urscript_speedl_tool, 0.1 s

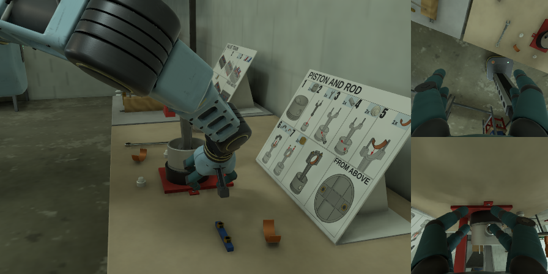R 4 356 749, -15 74 65, -97 0 -23, 37, tips 19 -26 131, 19 27 131, -19 26 132, -19 -26 131. L -362 -6 1194, 0 100 0, 55 0 -84, 112, tips 19 66 131, 19 -66 131, -19 -66 131, -19 66 131. Base. Camera 416, 0 33 95, 100 0 0

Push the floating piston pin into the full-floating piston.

speedl(in_tool([0.000, 0.000, 0.000, 0.00, 0.00, 0.00]), a=5) # right
rq_move(172) # right
set_thumb([0.000, 0.000, 0.000]) # right
set_index([0.000, 0.000, 0.000]) # right
set_middle([0.000, 0.000, 0.000]) # right
set_ring([0.000, 0.000, 0.000]) # right
speedl(in_tool([0.000, 0.000, 0.000, 0.00, 0.00, 0.00]), a=5) # left
rq_move(0) # left
set_thumb([0.000, 0.000, 0.000]) # left
set_index([0.000, 0.000, 0.000]) # left
set_middle([0.000, 0.000, 0.000]) # left
set_ring([0.000, 0.000, 0.000]) # left
set_base([0.000, 0.000, 0.00])
